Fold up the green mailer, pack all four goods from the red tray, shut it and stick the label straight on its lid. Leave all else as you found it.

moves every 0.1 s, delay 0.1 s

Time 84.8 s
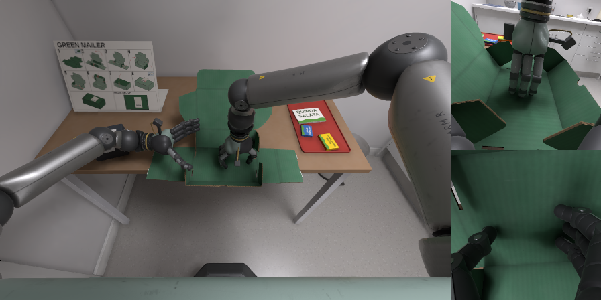C552 R508645350499600503400499502079t500455645i523541645m500552647r477545646e568538320 L473623349600505497498496400126t500599628i523404632m500402631r477401631e374590279 E500552

L501506478499500500500r500497496
L502507478499500500500t500502499i500496498m500498499r500494495
L503509480501500500500r500491493
L503512482503500499500t500501498i500497498r500491492
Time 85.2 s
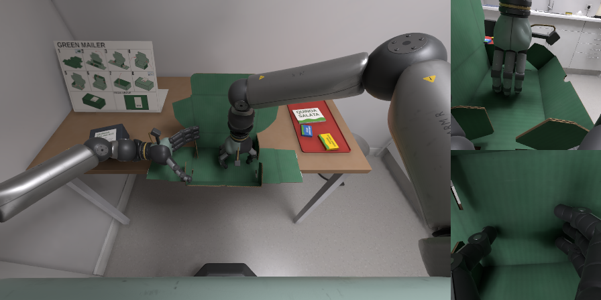C552 R508645350499600503400499502079t500455645i523541645m500552647r477545646e568538320 L474624340600505498498498400126t500600628i523401631m500401631r477402631e371590272 E500552

L502515487507501499500t500501498i500499499m500499499r500492493
L502515492511501500500t500501499r500494494
L501515496512500500500e501500502
L500513499511500500500t500499501i500501501m500502501r500501500
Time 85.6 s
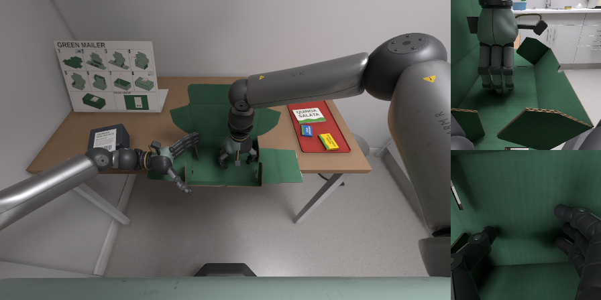C552 R508645350499600503400499502079t500455645i523541645m500552647r477545646e568538321 L474629336600505498497514401126t500601626i523400630m500399630r477398629e370591271 E500552

L498509502506500500500t500497502i500502501m500501501r500501500
L497505506502500500500t500493505i500504503m500503503r500503502
L496502508t500488509i500507505m500506505r500505504
L495501509499500500500t500488508i500507505m500507505r500505504
